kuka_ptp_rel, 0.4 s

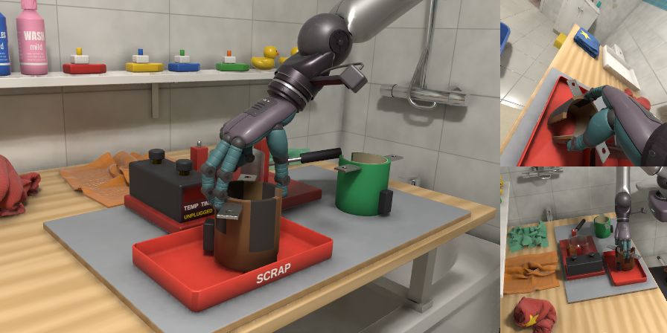R joints -4 48 56 102 -45 20 -6, 383 424 116, 4 0 -100, 12 99 0, 89, tips 15 -5 125, 24 99 125, 6 99 125, -10 42 56, -22 42 51. Torso joints 684. Camera -112 792 324, 78 -57 -26, -59 -81 4

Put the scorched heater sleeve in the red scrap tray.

PTP_REL {A1 -0.20, A2 0.13, A3 -0.24, A4 -0.06, A5 -0.11, A6 -0.16, A7 0.08}
GRIP(93.3)
SET_thumb({thumb_x -0.8, thumb_y -35.2, thumb_z -1.3})
SET_index({index_x 0.8, index_y 19.1, index_z -2.0})
SET_middle({middle_x -0.2, middle_y 19.2, middle_z 0.1})
SET_ring({ring_x 0.2, ring_y -0.2, ring_z -0.2})
